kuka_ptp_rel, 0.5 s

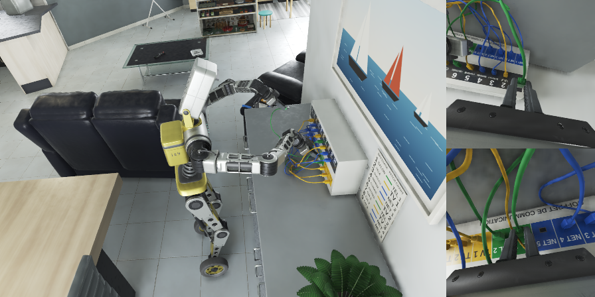R joints 89 24 -101 77 47 -64 78, 656 -139 1010, 68 -14 -72, 18 98 -2, 15. L joints 85 34 -63 105 55 -89 52, 555 112 1183, 69 -12 -71, 17 99 0, 15. Torso joints 470. Base. Camera 60 -1157 2114, 7 74 -67, 98 -19 -10

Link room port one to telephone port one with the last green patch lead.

R: PTP_REL {A1 -0.55, A2 -1.68, A3 0.49, A4 -4.63, A5 1.07, A6 1.71, A7 -2.68}
R: GRIP(0.0)
L: PTP_REL {A1 -0.09, A2 -0.13, A3 -0.09, A4 -0.51, A5 -0.03, A6 0.27, A7 -0.28}
L: GRIP(0.0)
SET_base({forward -0.3, left 0.1, turn_left -0.01})
